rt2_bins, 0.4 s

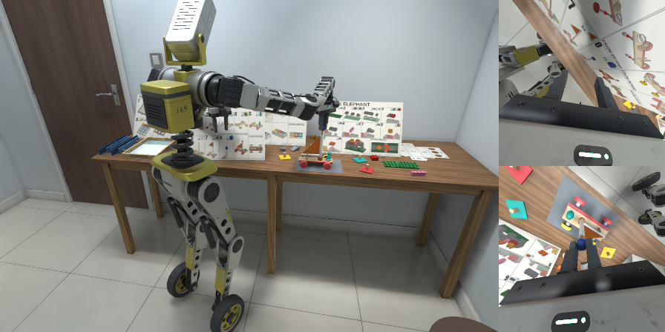R 577 -312 206, 0 0 -100, -96 28 0, 16. L 311 130 183, 0 0 -100, 96 -28 0, 51. Base. Camera -645 -906 643, 67 60 -44, 65 -76 -3

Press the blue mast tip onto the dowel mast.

0 128 128 124 128 128 128 255 128 128 128 128 128 128 137 128 128 128
